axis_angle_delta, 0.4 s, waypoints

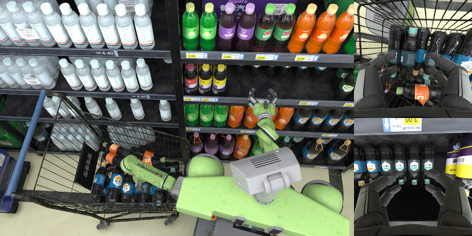R 580 38 1185, 95 18 -26, -19 98 -1, 59, tips 18 -37 146, 18 38 146, -18 37 146, -18 -37 146. L 138 519 711, -10 -32 -94, -35 90 -27, 72, tips 19 44 147, 18 -44 147, -18 -43 146, -18 44 146. Base. Camera -257 151 2432, 44 17 -88, 27 -96 -5

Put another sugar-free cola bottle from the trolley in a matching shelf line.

right position: 0.0 0.0 0.0; rotation: 0.02 0.13 0.99 0.1; gripper: 5.9; thumb: 0.0 0.0 0.0; index: 0.0 0.0 0.0; middle: 0.0 0.0 0.0; ring: 0.0 0.0 0.0
left position: -0.5 -0.3 -0.9; rotation: -0.02 0.02 -1.00 8.7; gripper: 7.2; thumb: 0.0 0.0 0.0; index: 0.0 0.0 0.0; middle: 0.0 0.0 0.0; ring: 0.0 0.0 0.0
base: 0.0 0.0 0.0
